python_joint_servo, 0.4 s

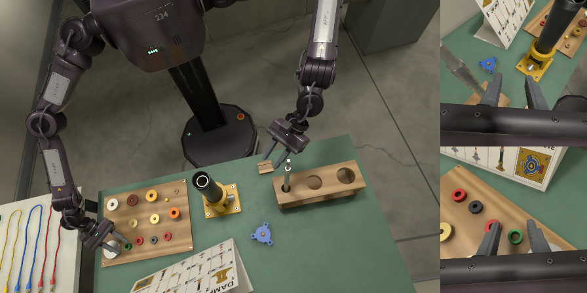R joints 56 52 -103 40 -1 41 -109, 616 -444 774, 57 47 -67, 64 -77 0, 40. L joints 94 71 -109 104 -31 20 -113, 548 205 994, 35 -66 -67, -88 -47 0, 34. Torso joints 763. Base. Camera 816 133 1745, -44 -8 -89, 25 95 -21
right.servo_j([0.986, 0.901, -1.806, 0.704, -0.011, 0.712, -1.911])
right.gripper.move(0.040)
left.servo_j([1.642, 1.239, -1.909, 1.808, -0.541, 0.348, -1.971])
left.gripper.move(0.034)
torso.move(0.763)
base.move(0.000, 0.000, 0.000)

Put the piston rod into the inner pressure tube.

right.servo_j([0.985, 0.898, -1.806, 0.699, -0.012, 0.714, -1.911])
left.servo_j([1.587, 1.236, -1.922, 1.615, -0.520, 0.480, -2.077])
